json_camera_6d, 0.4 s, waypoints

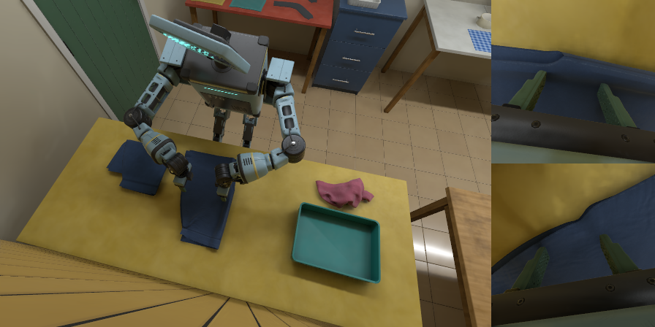R -297 97 1175, -3 47 88, 23 -85 47, 75. L -96 142 1161, -2 47 88, -23 86 -46, 75. Base. Camera 1126, 3 -47 -88
{"right": {"position": [-0.297, 0.097, 1.175], "rotation": [-0.972, -0.221, 0.084, 0.234, -0.853, 0.467], "gripper": 0.075}, "left": {"position": [-0.096, 0.142, 1.161], "rotation": [0.973, 0.211, -0.094, -0.231, 0.857, -0.460], "gripper": 0.075}, "base": [0.000, 0.000, 0.000]}

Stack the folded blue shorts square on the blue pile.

{"right": {"position": [-0.300, 0.103, 1.188], "rotation": [-0.970, -0.228, 0.088, 0.243, -0.851, 0.466], "gripper": 0.075}, "left": {"position": [-0.098, 0.148, 1.173], "rotation": [0.973, 0.211, -0.094, -0.230, 0.857, -0.460], "gripper": 0.075}, "base": [0.000, 0.000, 0.000]}
